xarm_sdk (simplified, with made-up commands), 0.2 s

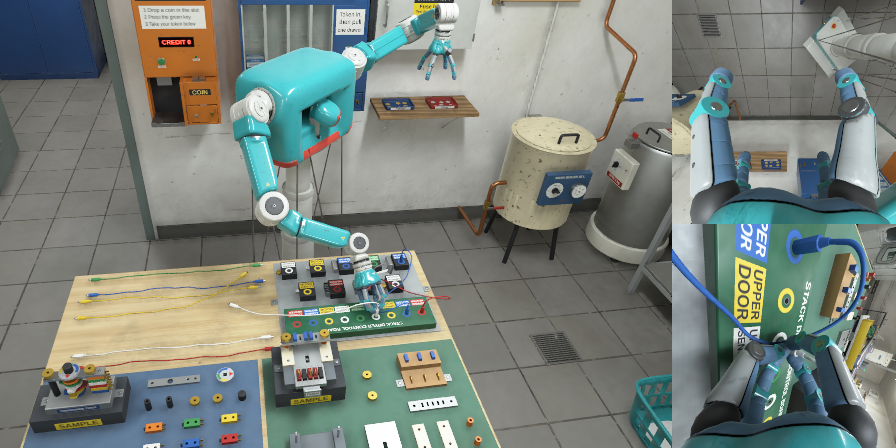R 589 -339 50, 63 -34 -70, 7 -87 49, 1, tips 0 -1 120, 12 0 121, 0 14 121, -6 0 123. L 326 425 533, 0 0 -100, 0 -100 0, 126, tips 0 73 123, 73 0 123, 0 -73 123, -73 0 123. Base. Camera 1132 -1393 1267, -45 66 -60, 81 59 4
right.set_servo_cartesian([588.8, -339.0, 50.1, 144.7, -31.4, 25.1])
right.set_gripper_position(5)
right.move_thumb(0.0, -0.5, 119.6)
right.move_index(11.9, 0.0, 121.3)
right.move_middle(0.0, 13.6, 121.3)
right.move_ring(-6.0, 0.0, 122.6)
left.set_servo_cartesian([326.4, 425.5, 533.3, -180.0, 0.0, 0.0])
left.set_gripper_position(850)
left.move_thumb(0.0, 72.7, 123.1)
left.move_index(72.8, 0.0, 123.1)
left.move_middle(0.0, -72.8, 123.1)
left.move_ring(-72.8, 0.0, 123.1)
base.move(0.0, 0.0, 0.0)

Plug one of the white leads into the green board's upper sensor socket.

right.set_servo_cartesian([588.6, -338.9, 40.7, 145.0, -31.3, 25.0])
right.set_gripper_position(0)
right.move_thumb(0.0, 25.1, 94.0)
right.move_index(-25.9, 0.0, 82.3)
right.move_middle(0.0, -25.5, 82.3)
right.move_ring(34.0, 0.0, 75.7)
left.set_servo_cartesian([326.9, 425.2, 533.3, -180.0, 0.0, 0.0])
